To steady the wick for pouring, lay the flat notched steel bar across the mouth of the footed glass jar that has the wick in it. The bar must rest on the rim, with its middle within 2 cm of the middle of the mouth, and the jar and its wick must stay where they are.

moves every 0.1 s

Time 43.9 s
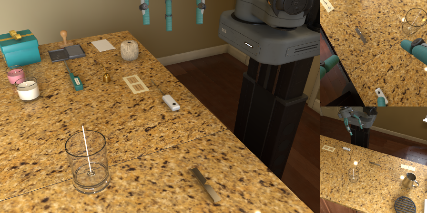C535 R509569433503587450416475451128e564492467

R500500500500500500488
R500503498500499500500
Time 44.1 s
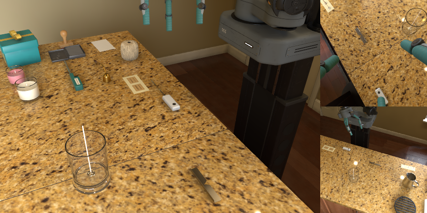C535 R509569433503587451416475451126e564492467

R501507494499497501475
R502513489499494503500
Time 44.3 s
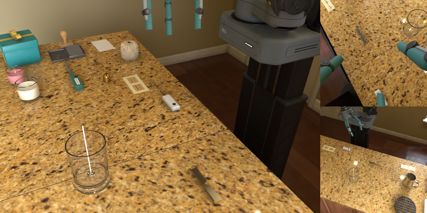C535 R509571432503586450418473449112e563492467

R503518485498491504474
R505523481497488505500
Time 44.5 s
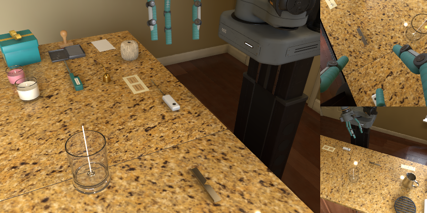C535 R510576428505586449424470443094e562493466

R505526478497486506479
R505527477497485506500
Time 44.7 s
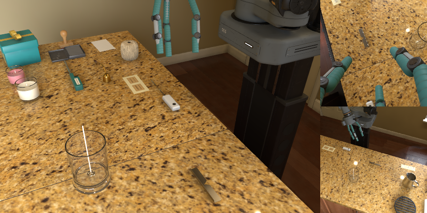C535 R511582423507585448432466435082e560495465

R505526478496484507480
R505525479496484507500
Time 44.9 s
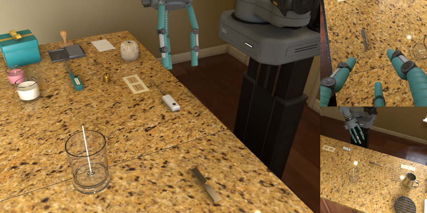C535 R512587418509584446442460429067e557497464

R505525481496485507482
R505525481495485507500
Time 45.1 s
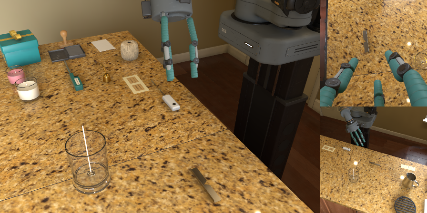C535 R513593414511583445453455424059e554499462

R506524481495484507479
R506524482495484507500
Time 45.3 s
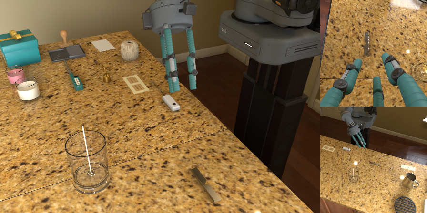C535 R514598410514581443465450420042e551502460

R506524482495485507482e490518493
R505524482495485508500
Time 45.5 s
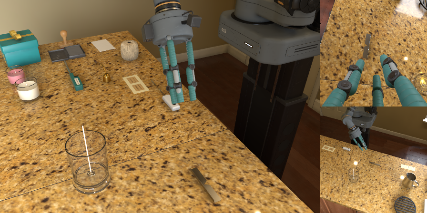C535 R515604406517580442478446419034e548506459

R506524482495485508478
R506525483495485507500
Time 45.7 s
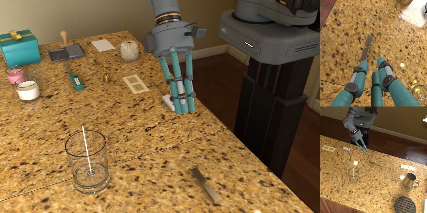C535 R517609402519579441491442419018e545511456

R506526482494485507500
R507527482494485507500
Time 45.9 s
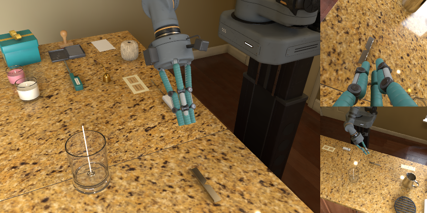C535 R518615398522577440503438421016e542516454

R508528482494486507500
R508531481494486507500
